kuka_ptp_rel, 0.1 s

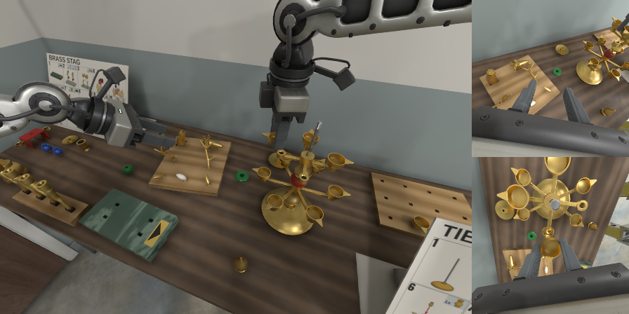R joints 118 15 -114 89 -61 76 147, 447 -31 270, 0 1 -100, -99 -14 0, 35. L joints 67 80 -72 118 -81 40 -19, 458 230 238, 49 -59 -64, -77 -64 0, 50. Torso joints 454. Base. Head 8 45. Camera 121 11 529, 70 10 -71, 14 -99 0

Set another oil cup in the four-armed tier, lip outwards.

R: PTP_REL {A1 -0.35, A2 0.51, A3 -0.40, A4 0.44, A5 -0.51, A6 -0.46, A7 -0.12}
R: GRIP(25.2)
L: PTP_REL {A1 -0.06, A2 0.10, A3 0.00, A4 -0.05, A5 0.21, A6 -0.07, A7 -0.25}
